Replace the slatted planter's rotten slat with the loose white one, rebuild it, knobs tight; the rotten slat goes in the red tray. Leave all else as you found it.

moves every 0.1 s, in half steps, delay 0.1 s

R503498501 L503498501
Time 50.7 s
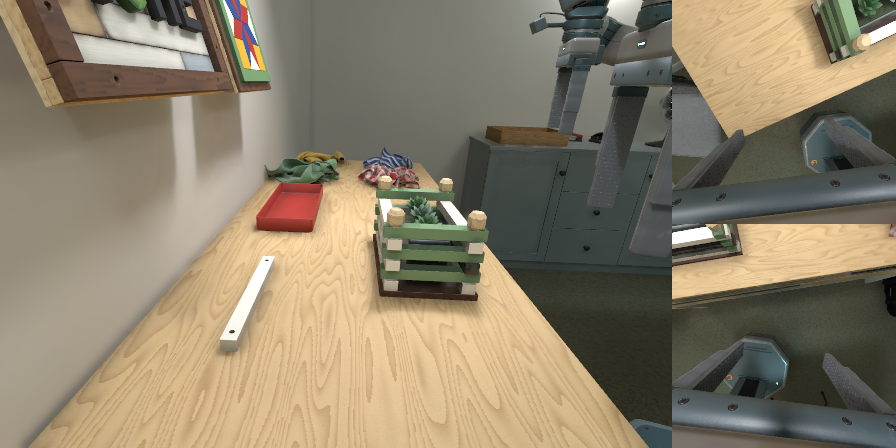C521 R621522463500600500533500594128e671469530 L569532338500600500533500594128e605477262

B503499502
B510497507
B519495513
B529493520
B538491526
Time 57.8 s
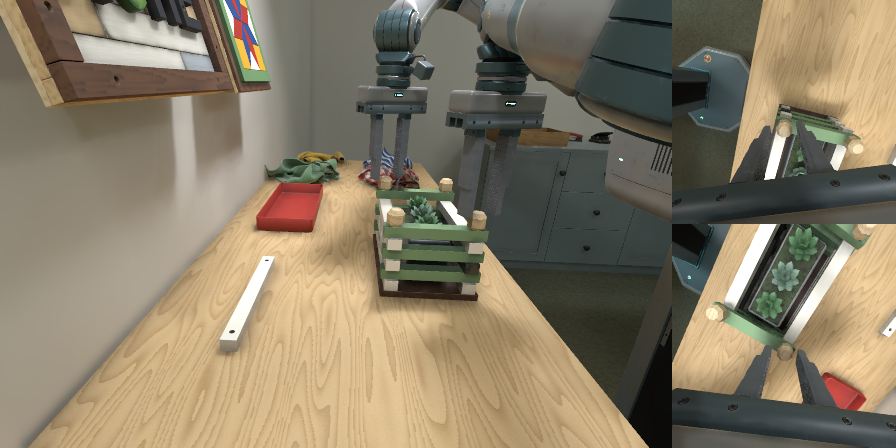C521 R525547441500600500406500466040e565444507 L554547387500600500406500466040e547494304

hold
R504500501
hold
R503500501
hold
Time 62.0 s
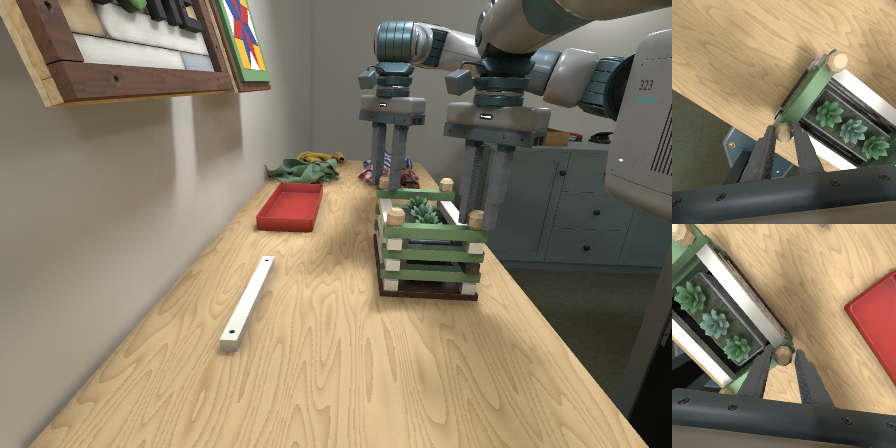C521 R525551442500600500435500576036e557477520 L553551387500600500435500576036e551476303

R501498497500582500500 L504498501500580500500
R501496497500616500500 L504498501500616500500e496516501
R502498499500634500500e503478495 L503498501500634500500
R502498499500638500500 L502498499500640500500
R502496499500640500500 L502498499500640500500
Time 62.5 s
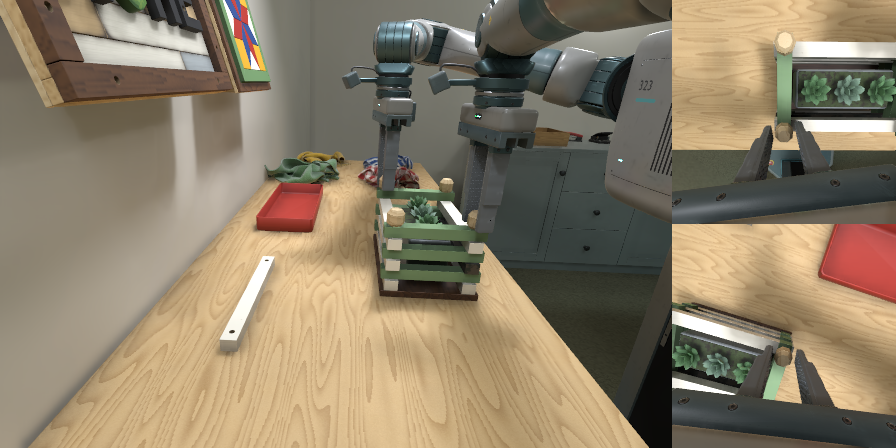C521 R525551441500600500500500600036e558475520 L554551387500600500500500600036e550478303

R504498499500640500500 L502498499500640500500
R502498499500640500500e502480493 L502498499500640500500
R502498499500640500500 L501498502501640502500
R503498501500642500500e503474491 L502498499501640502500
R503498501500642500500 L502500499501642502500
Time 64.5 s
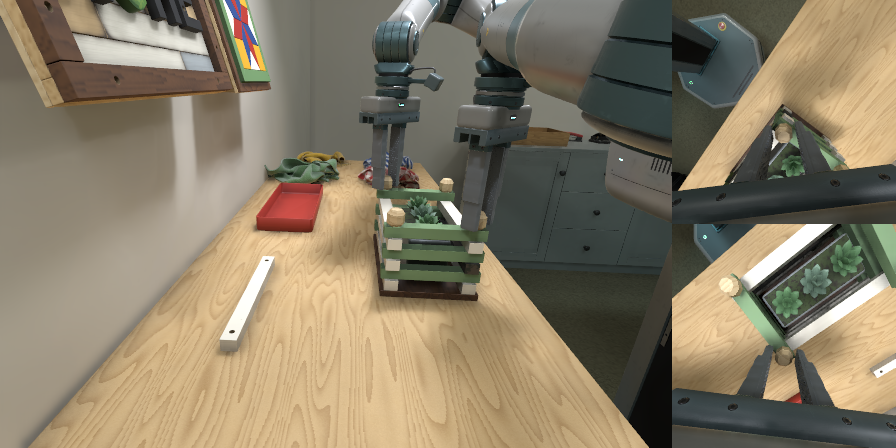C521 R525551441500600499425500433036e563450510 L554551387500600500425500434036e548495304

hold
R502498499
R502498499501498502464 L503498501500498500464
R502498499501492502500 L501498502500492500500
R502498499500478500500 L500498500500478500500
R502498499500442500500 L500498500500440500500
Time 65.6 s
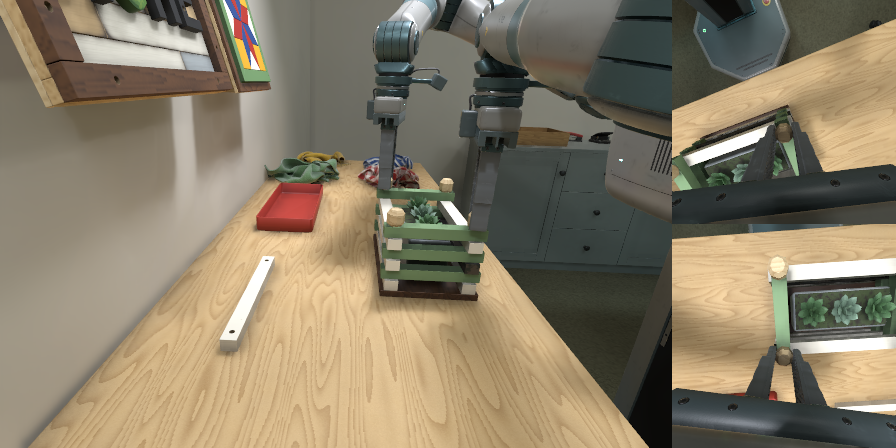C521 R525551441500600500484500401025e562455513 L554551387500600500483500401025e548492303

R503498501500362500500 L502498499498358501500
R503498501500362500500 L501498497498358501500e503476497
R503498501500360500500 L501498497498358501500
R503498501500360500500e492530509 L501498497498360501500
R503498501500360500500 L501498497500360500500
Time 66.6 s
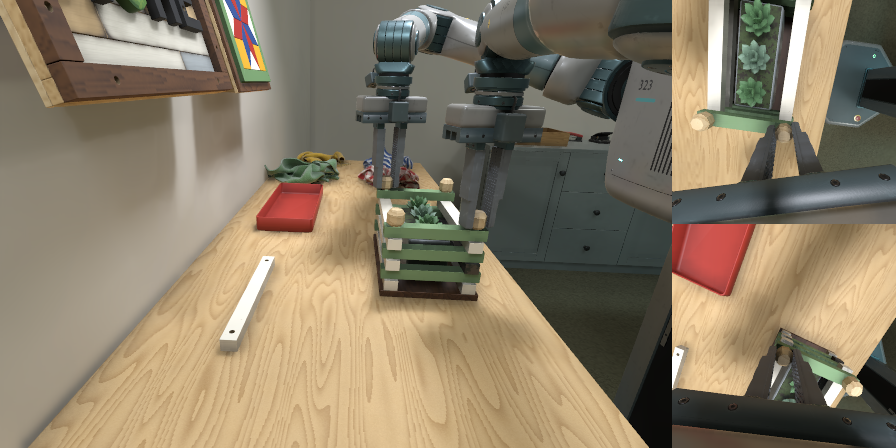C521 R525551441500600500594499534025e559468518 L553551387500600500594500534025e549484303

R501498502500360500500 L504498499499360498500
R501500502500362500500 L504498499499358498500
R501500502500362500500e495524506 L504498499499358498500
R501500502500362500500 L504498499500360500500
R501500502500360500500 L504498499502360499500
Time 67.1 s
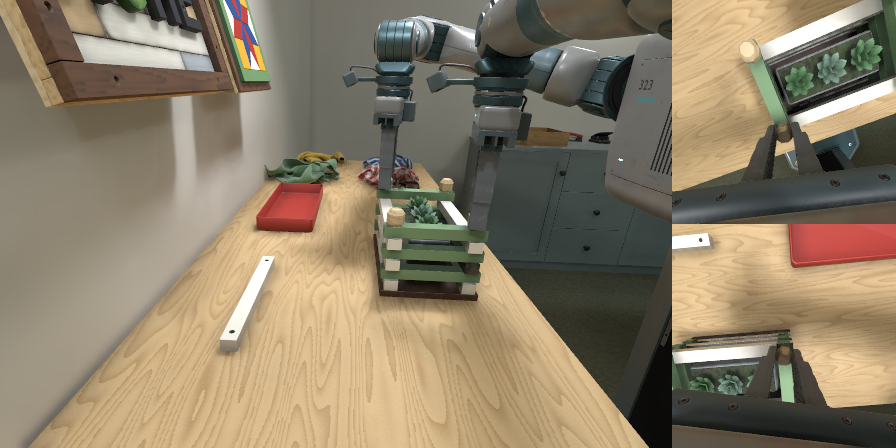C521 R526550441500600501518499598025e558473519 L553551387500600500517500598025e550480303

R500500500500360500500e497522503 L504498499502360499500e507478496
R500500500500360500500 L504498501502360499500
R500500500500368500500 L504498501500368500500
R500500500500408500500 L504498501500406500500
R502500499500452500500 L504500501500450500500
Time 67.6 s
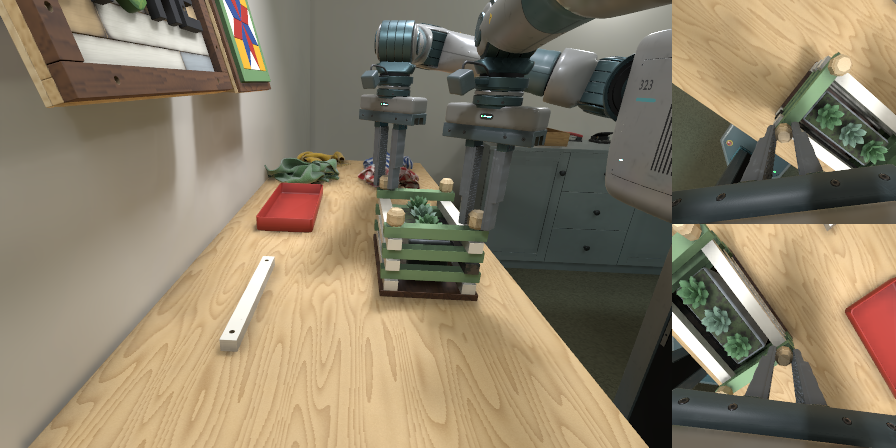C521 R525550441500600500424499565025e557478520 L553551387500600500425500566025e551475303

hold
hold
hold
hold
R502500499499508498511 L503500501500508500511
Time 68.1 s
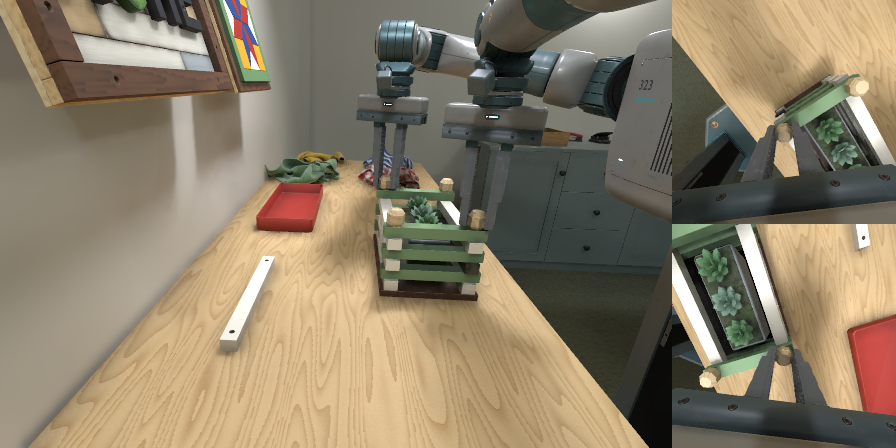C521 R525550441499600500412499548025e557479520 L553551387500600500412500548025e551474303

R502500499499522498500 L503500501502522499500
R502498499500560500500e502488499 L503498501502560499500
R502498499500598500500 L502498499500598500500
R502496499500626500500 L504498499501626502500e496518501
R502498499500638500500 L504498499500636500500
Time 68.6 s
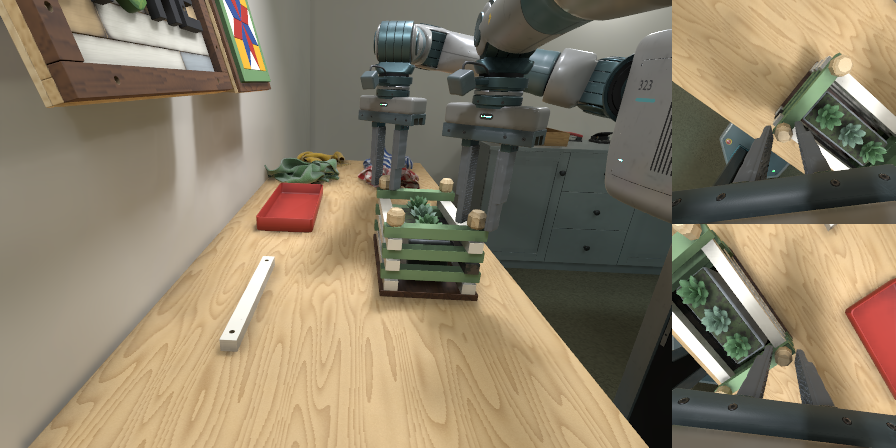C521 R525551441500600500438500578036e557477520 L553551387500600500437500578036e551476303

R502498499500640500500e503480495 L502498499500640500500
R503498501500640500500 L502498499500642500500
R503498501500640500500 L502500499500642500500
R502498499500642500500e503478495 L503498501500640500500e496520501
R502498499500642500500 L502498499500640500500
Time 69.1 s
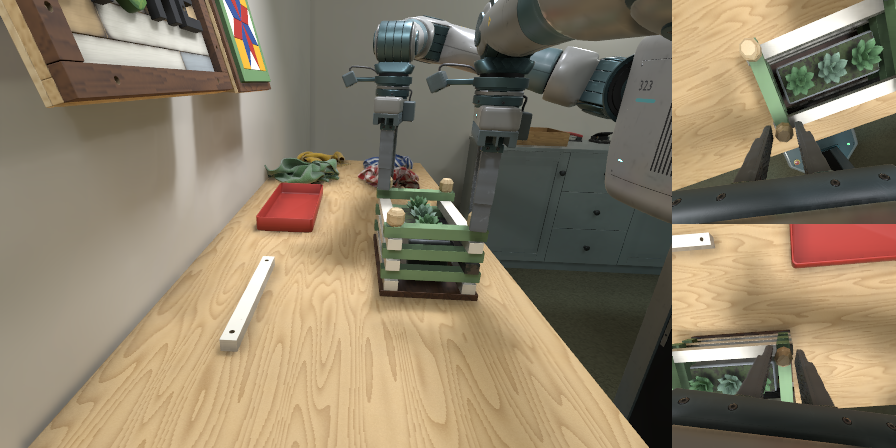C521 R525551441500600500537500593036e558473519 L554551387501600500536500593036e550481302

R502496499500640500500 L503498501501640502500
R502498499500640500500e502480493 L502498499501642502500
R503498501500640500500 L502498499501642502500
R502498499501642502500e503474491 L502500499500640500500
R503498501500642500500 L502500499500640500500
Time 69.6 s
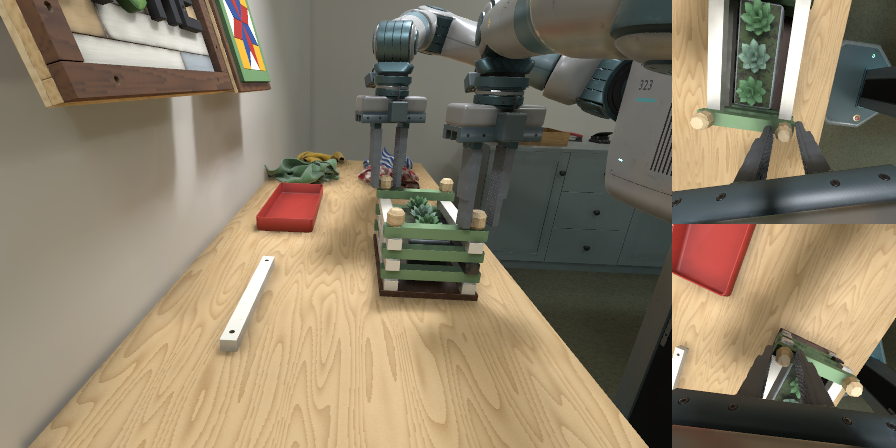C521 R525550441501600500599499514036e559468518 L554551387500600500599500514036e549485302

R502498499500640500500e505472488 L502498499500640500500
R502498499500640500500 L503498501500642500500e497514503
R502498499500640500500 L503498501501642502500
R502496499501640502500 L502498499501640502500
R503498501500640500500e506470486 L502498499501640502500
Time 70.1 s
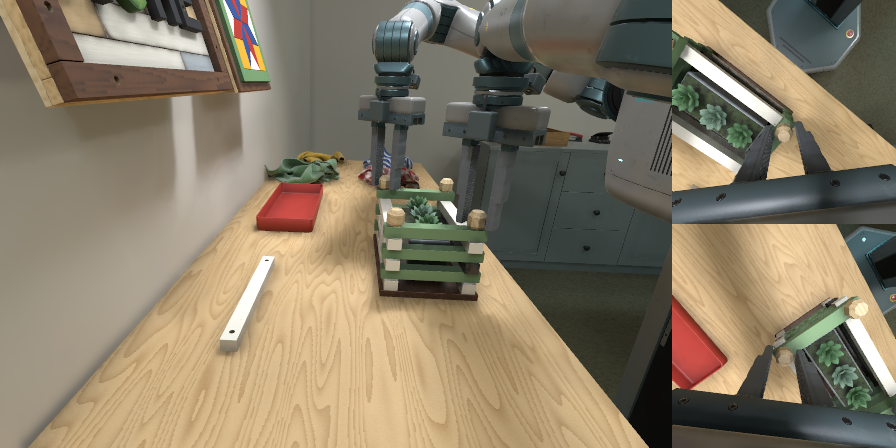C521 R525551441501600500561500421036e560461516 L554551387500600500561500421036e548489303

R502498499500642500500 L502498499500640500500
R502498499500642500500 L502498499500640500500
R502498499500634500500 L502500499500634500500
R503498501500594500500 L501498502501594502500
L502498499501550502500
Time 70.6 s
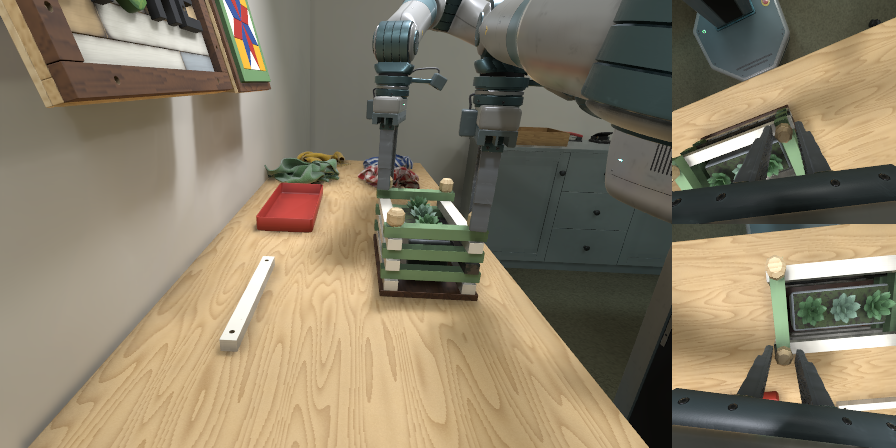C521 R525551441500600500464500407036e562454513 L554551387500600500464500407036e548493303

L503498501
hold
R502498499
hold
R502498499501496502464 L502498499500496500464
R502498499501488502500 L502498499500488500500
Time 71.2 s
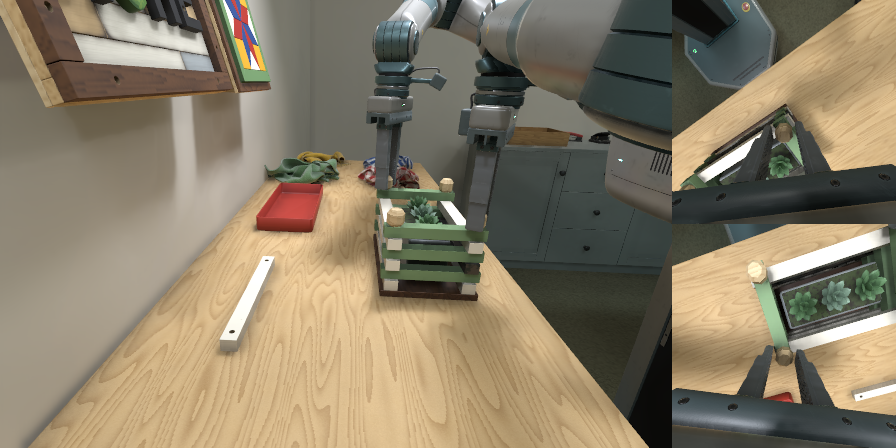C521 R525550441500600499452500412036e562453512 L554551387500600500452500412036e548494303

R502498499500464500500 L502498499500462500500e502488499
R502498499500426500500e493518504 L502498499500422500500
R502498499500394500500 L502498499500390500500
R502498499500378500500 L502498499500374500500
R503498501500372500500 L502498499500368500500
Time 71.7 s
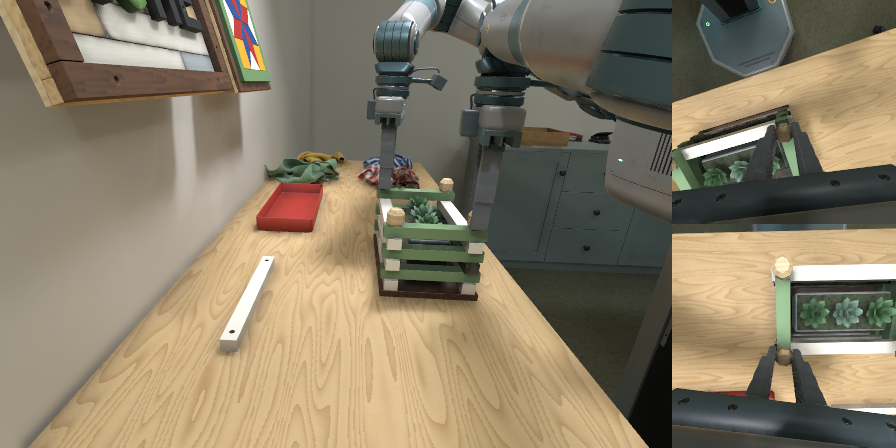C521 R525550441500600500487500401025e562455513 L554551387500600500489500401025e548492303

R503498501500372500500e491532511 L502498499499366498500
R503498501500370500500 L502498499499366498500
R503498501500370500500 L501498497500366500500
R503498501500370500500 L501498497500366500500
R503498501500372500500e492528507 L501498497499366498500e506480498
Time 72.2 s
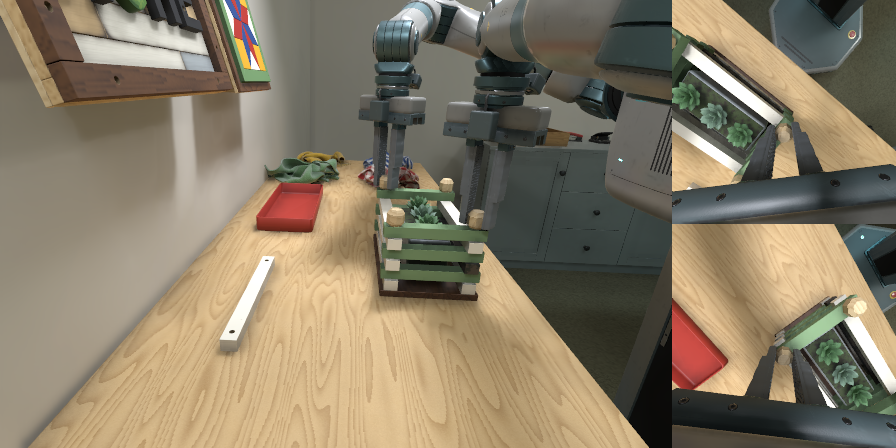C521 R525550441500600500574500433025e560462516 L554550387500600500577500436025e548489303

R503498501500372500500 L501498497499366498500
R503498501500372500500 L503500497499366498500
R503498501500370500500e494526506 L503500497499366498500
R503498501500370500500 L503500497499368498500
R501498502500370500500 L503500497499368498500
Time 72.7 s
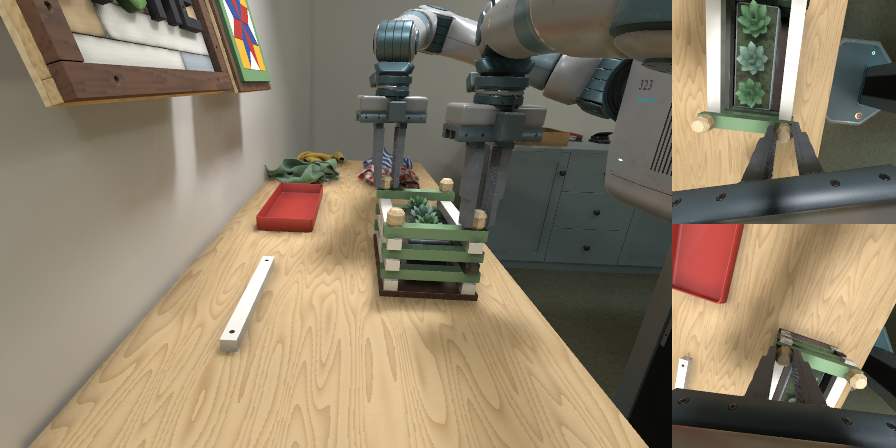C521 R525550441501600500597499523025e559468518 L553550387500600500595500531025e549484303

R501498502500372500500e495524506 L504500499499366498500
R501498502500372500500 L504500499499366498500
R501498502498370501500 L504500499499366498500e504480499
R501498502498370501500 L504500499499366498500
R501498502500370500500e497520503 L504500499502366499500
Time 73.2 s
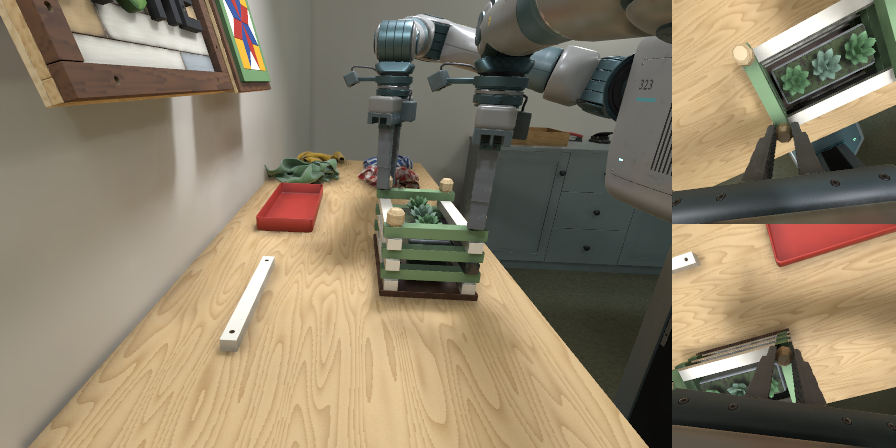C521 R526550441500600500536499593025e558473519 L553550387500600500526500597025e550480303

R500498500500372500500 L504500499502366499500
R500498500500372500500 L504500499502368499500
R500498500500370500500e497518503 L504500499500368500500e504478501
R500498500500370500500 L504500501500366500500
R500498500500394500500 L504500501500390500500
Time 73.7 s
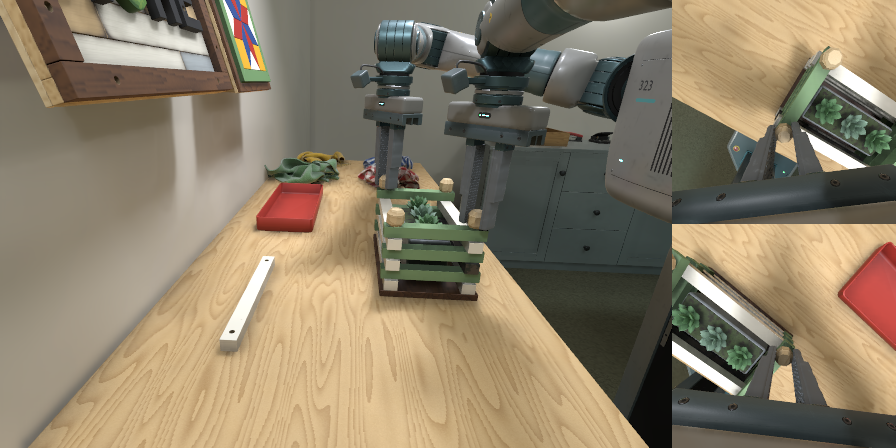C521 R526550441500600500444500583025e557477520 L553550387500600500433500574025e551476303

R500498500500436500500 L504500501500432500500
R502498499500472500500
hold
hold
hold
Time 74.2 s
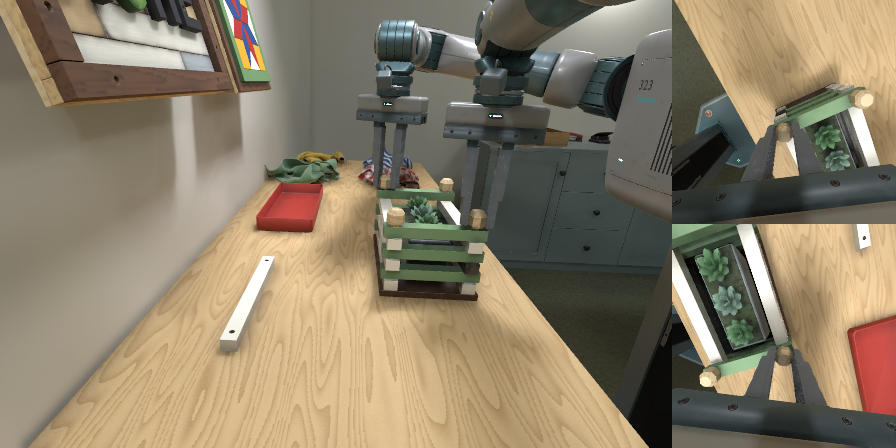C521 R525550441500600500412500547025e557479520 L553550387500600500406500533025e551473303

R502500499500508500511 L503500501500508500511
R502498499498522501500 L503500501500522500500
R502498499498560501500e502490499 L503500501500562500500
R503498501500598500500 L504500501500600500500
R503498501500624500500 L504500501500628500500
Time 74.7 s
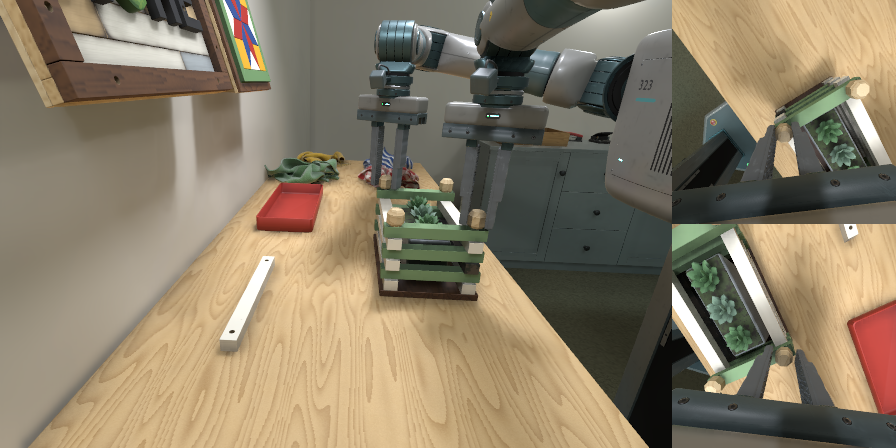C521 R525550441499600500424500565036e557478520 L553550387500600500414500551025e551473303

R502498499500636500500e500484494 L504500501500638500500
R502498499500638500500 L503498501500640500500
R502498499500640500500e502480493 L502498499500640500500e496520499
R502498499500640500500 L502498499500640500500
R502498499498640501500e505476494 L502498499500640500500
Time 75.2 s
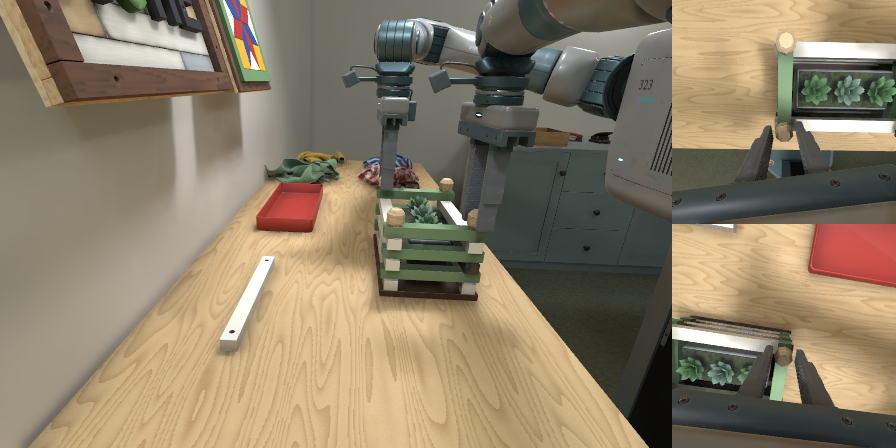C521 R525550441500600501515499599036e557474519 L554551387500600500499500600036e550479303

R502498499498638501500 L502498499500638500500
R503498501500638500500 L500498500500638500500
R502498499500638500500 L501498502500638500500
R502498499500640500500e504478492 L502498499500640500500e494518502
R502498499500640500500 L502500499500640500500
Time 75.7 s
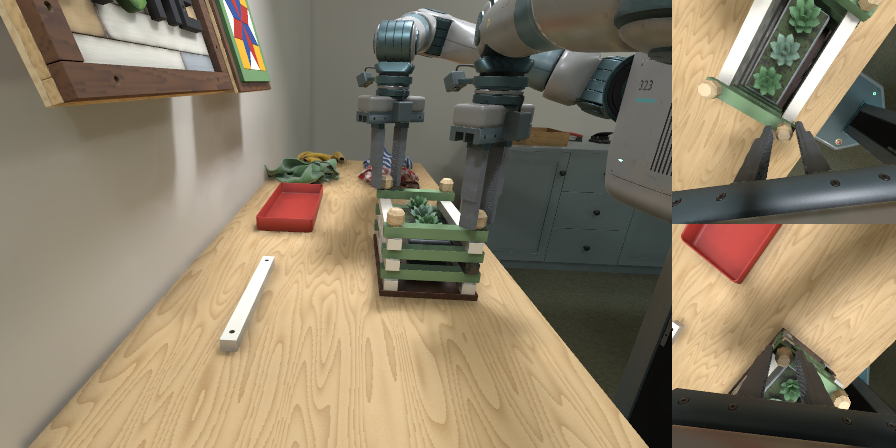C521 R525550441500600501593500538036e558469518 L553550387500600500586500552036e549483303

R503496501500640500500 L502500499500640500500
R503498501500640500500e506472492 L502498499501640502500
R502498499500640500500 L502498499501640502500
R502498499500638500500 L503498501500638500500
R502498499501638502500 L502498499500638500500e497516505
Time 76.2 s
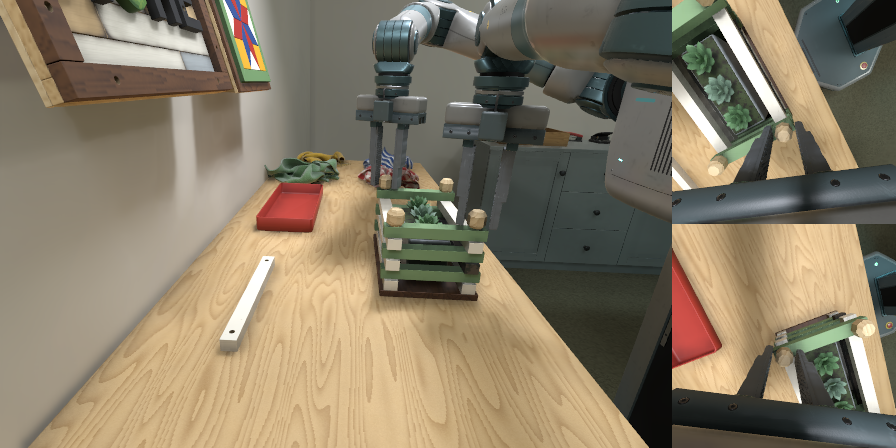C521 R525550441501600500579499438036e560463517 L554550387500600500587500451036e549488303

R502498499501638502500 L503498501500638500500
R502498499501640502500e507466483 L502498499500640500500
R502498499500640500500 L502498499501640502500
R503496501500640500500 L502498499500640500500
R502498499500638500500e506464479 L503500501500640500500
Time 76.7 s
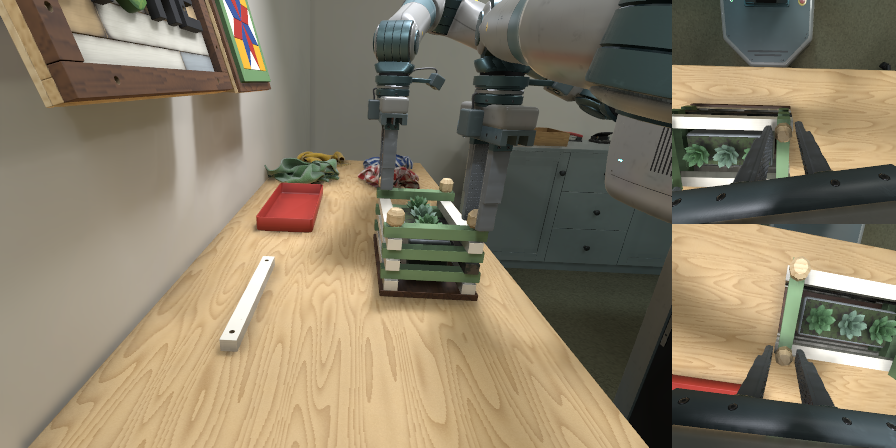C521 R525550441500600500486500401036e561456514 L553550387500600500502500400036e548491303

R502498499500638500500 L503500501500640500500
R503498501500640500500 L502498499500638500500
R503498501500632500500 L502498499500630500500e499512498
R502498499500594500500 L502498499500592500500
L502498499500550500500
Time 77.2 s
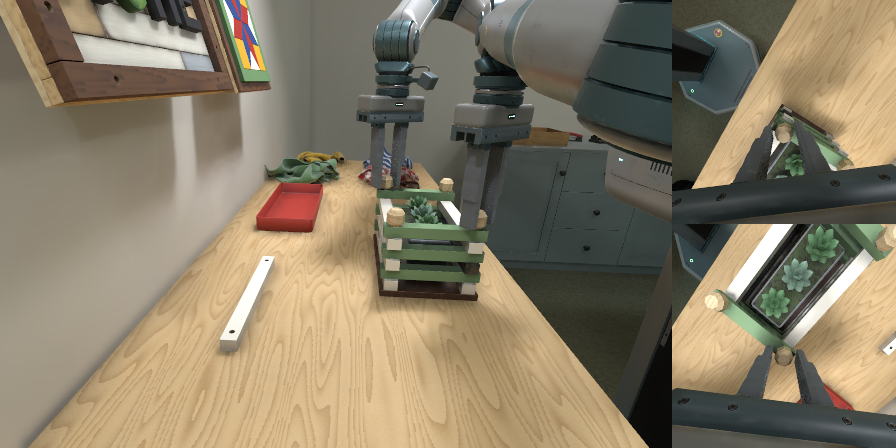C521 R525550441500600500409500459036e564448509 L554550387500600500416500445036e547495304

hold
R503498501
hold
hold
R502498499500492500464 L503498501500492500464
R502498499500478500500 L503498501500478500500
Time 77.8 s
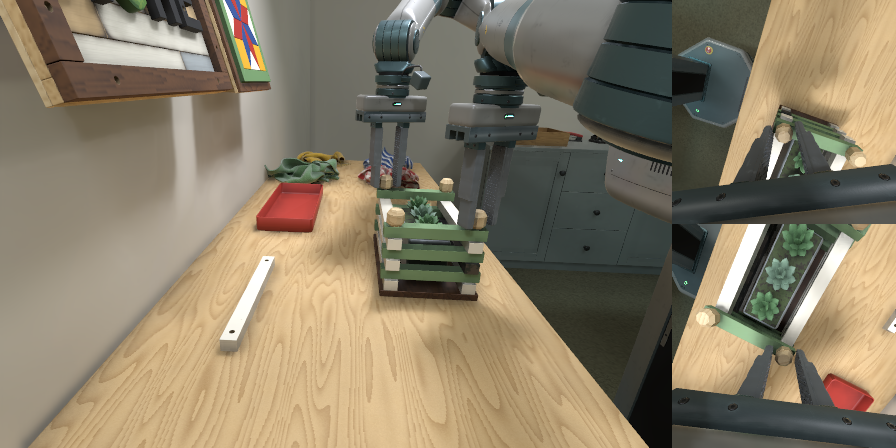C521 R525550441500600500404500471036e564447508 L554550387500600500410500457036e547495304

R502498499500440500500e492516507 L503498501501442502500
R502498499501402502500 L503498501501404502500
R502498499501376502500 L503498501500378500500
R502498499500366500500 L502498499500368500500
R502498499500362500500 L500498500500366500500
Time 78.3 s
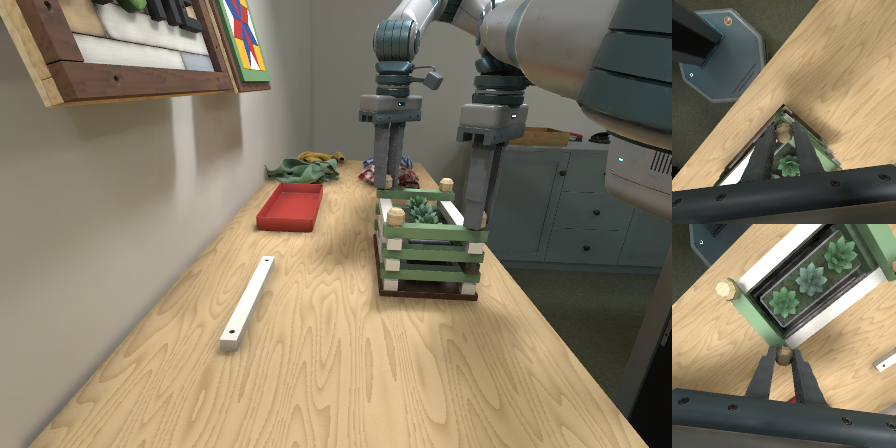C521 R525550441500600500429500429025e563450511 L554550387500600500440500420027e548494304

R502498499500360500500e489542518 L500498500500366500500
R502498499500362500500 L500498500500366500500
R502500499500362500500 L500498500500366500500e503480497
R503500501500362500500 L502498499500364500500
R503500501500360500500e491534511 L501500497500364500500
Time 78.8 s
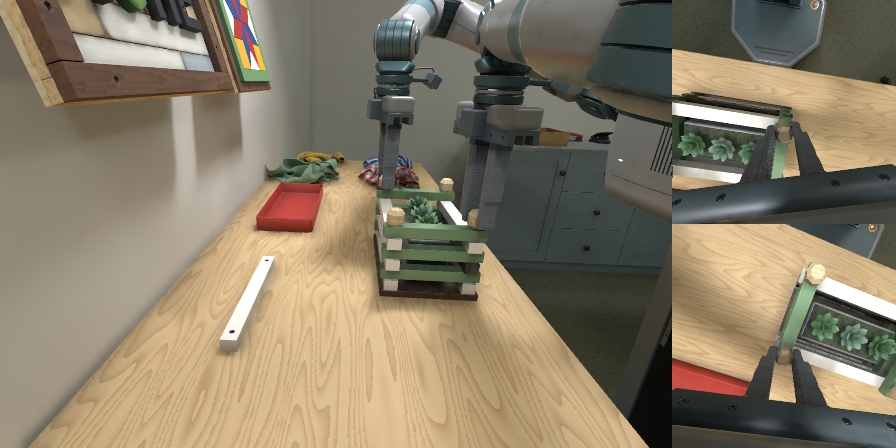C521 R525550441500600500525500403025e561459515 L554550387500600500535500406027e548491303

R503500501500360500500 L501500497500364500500
R503500501500360500500 L501500497500366500500
R503500501500362500500e492532507 L501500497500366500500
R503500501500362500500 L501500497500366500500
R503500501500362500500 L503500497500364500500
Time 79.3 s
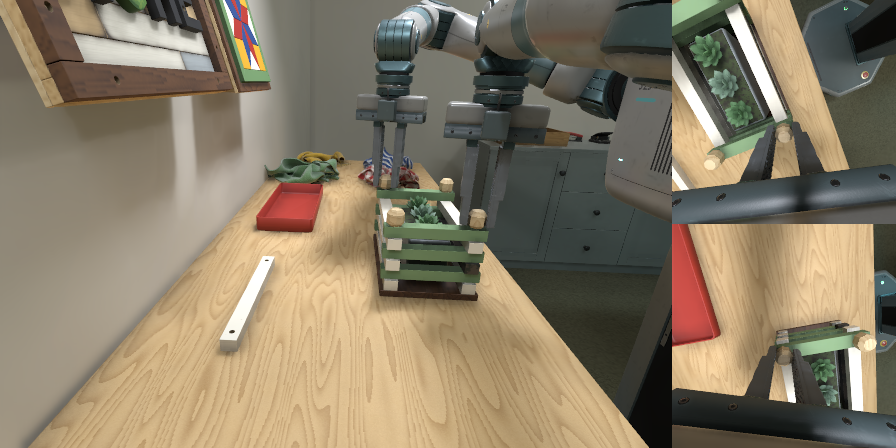C521 R525550441500600500596500473025e559466517 L553550387500600500598500480027e549487303

R503500501500360500500e493526504 L503500497500364500500e506480498
R503500501500360500500 L503500497499366498500
R503500501500362500500 L503500497499366498500
R503500501500362500500e495524504 L503500497499366498500
R503500501500362500500 L504500499499366498500
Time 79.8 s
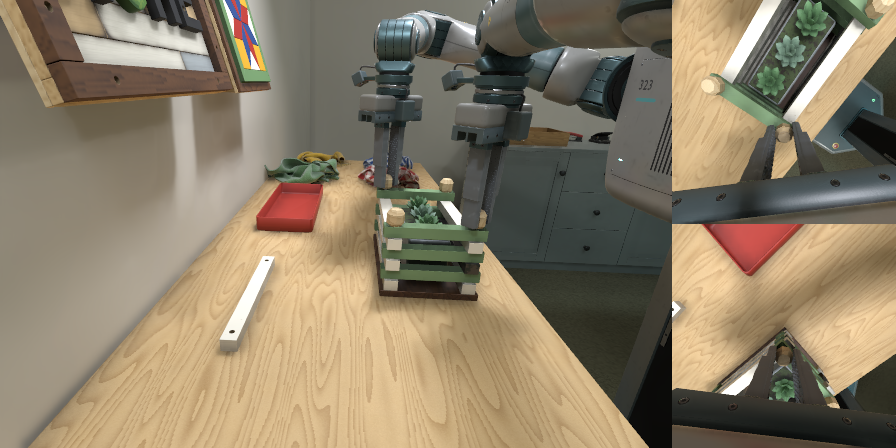C521 R525550441500600500572500569025e558471519 L553550387500600501569500572027e550482302

R503500501500360500500 L504500499499366498500
R501500502500360500500e494524502 L504500499499364498500e504478501
R502500499500360500500 L504500499499364498500
R502500499501370502500 L504500499500372500500
R502496499501408502500 L504496499500410500500
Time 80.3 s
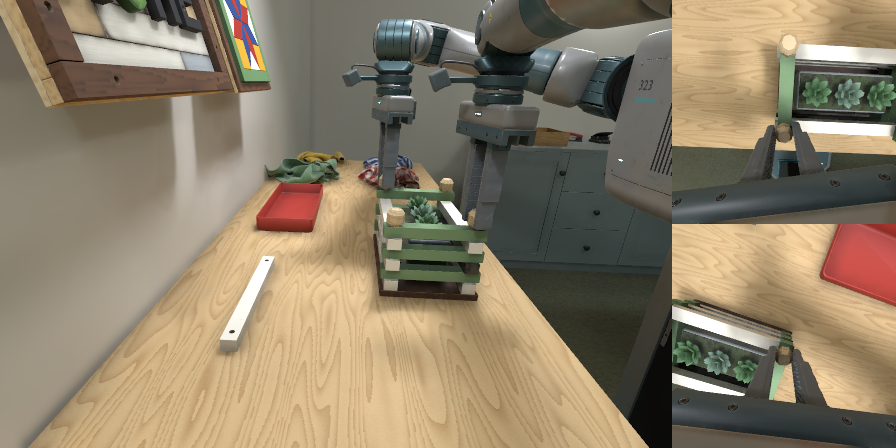C521 R525550441500600500477500597025e557476520 L553550387500600500475500597027e550477303

R502492499500452500500 L504492499
R502490499 L504490501
R502492499500496500500
hold
hold
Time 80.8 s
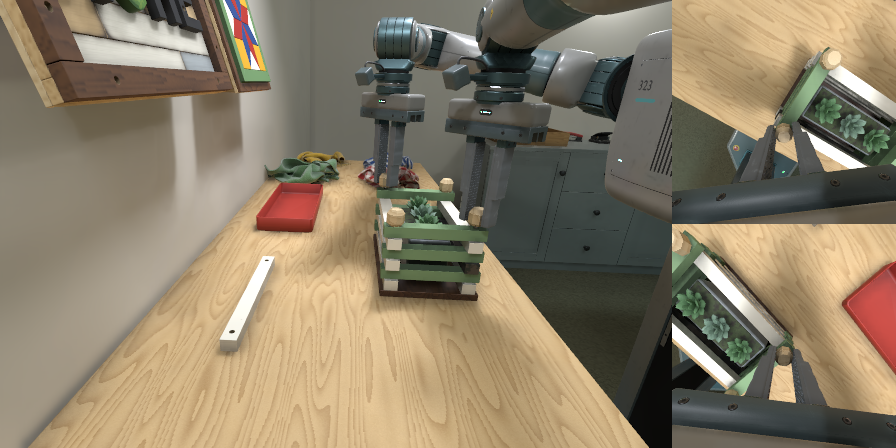C521 R525549441500600500440500580025e557477520 L553549387500600500440500580027e551475303

R502482499 L503482501
R501468504500508500500 L503468497500506500500
R498462520500542500500e511476509 L497462478500540500500
R492468540500580500500e522472523 L492468454500580500500
R483478572500600500500 L484478421500600500500
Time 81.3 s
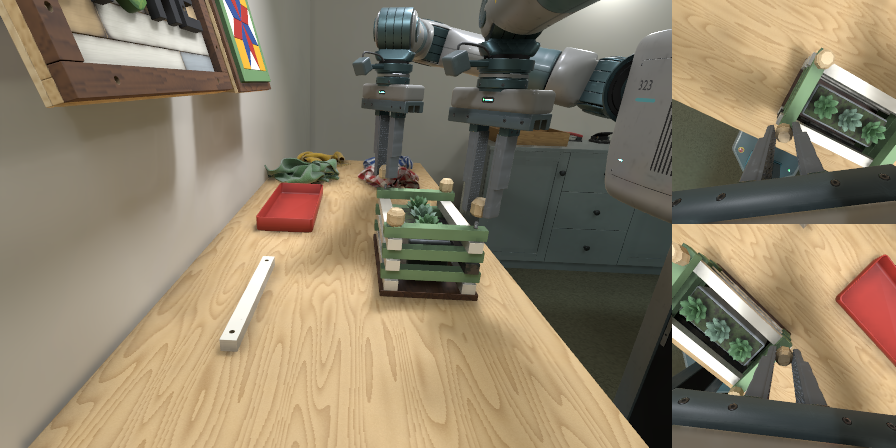C521 R525545443500600500451500587025e558475521 L553545385500600500451500587027e552473302

R474486600500604500500 L480486393500600500500
R470492618500602500500 L476492376500592500500
R470498620500600500500e547502563 L477498371498588501500e575536391
R473510609502602499500e539504553 L477506379498594501500e573538406
R477520595502604499500e531506541 L478516389498602501500e567540420
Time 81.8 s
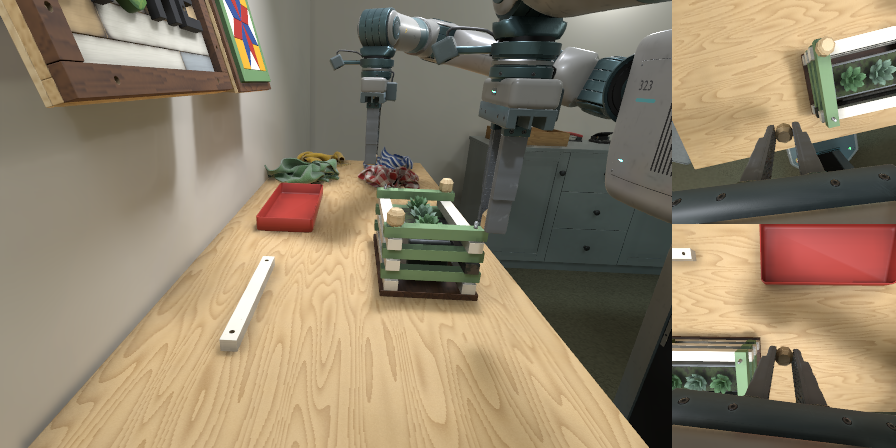C521 R519543465500600499526501597025e567473533 L548542362500600501520499598027e565480280

R481534579503608501500 L481532403498608501500e558544436
R483548568503610501500 L482548415498612501500e550546447
R487562559501612502500 L486564429499614503500e543552457
R488582550500616500500 L490584440499618503500e537552465
R492598540500618500500 L492602452499620503500
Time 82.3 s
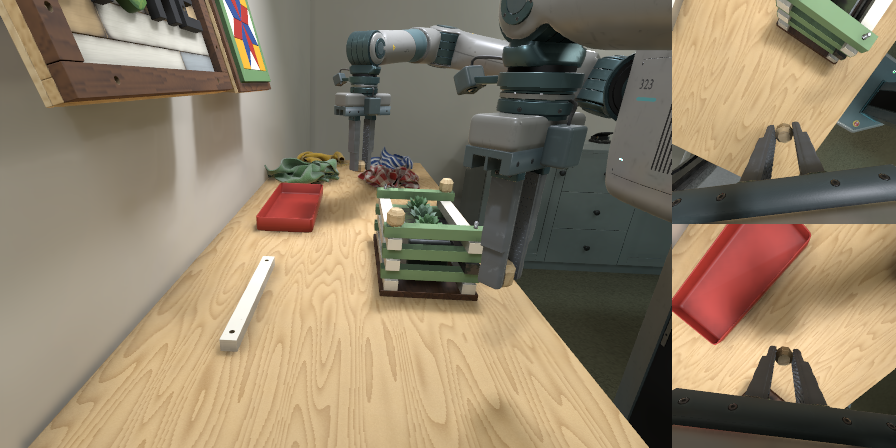C521 R514552481500600500588500547025e573475541 L544552342501600501585499553027e578490266

R496612526500616500500 L496612468499614503500
R497610516501602502500 L496612480501600502500
R500596508501568502500 L501596491500566500500
R501572504 L501574497
R503550501 L502550499
